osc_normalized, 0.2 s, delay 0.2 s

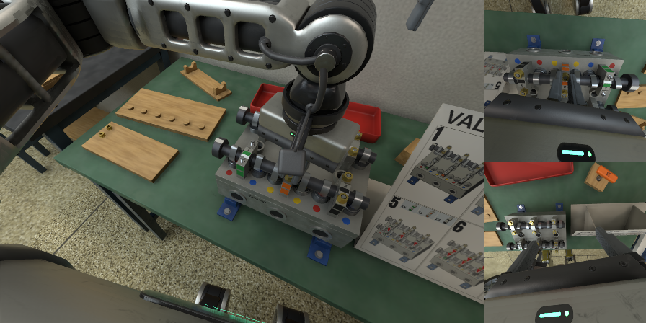R 468 -178 359, 0 0 -100, 0 -100 0, 110. L 323 -9 176, 0 0 -100, 37 93 0, 12. Base. Head 14 53. Camera 111 18 471, 58 15 -80, 25 -97 0

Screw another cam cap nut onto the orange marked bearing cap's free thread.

[0.000, 0.000, 0.000, 0.000, 0.000, 0.000, -1.00, 0.000, 0.000, 0.000, 0.000, 0.000, -0.697, 0.85, 0.000, 0.000, 0.000, 0.000, 0.000]
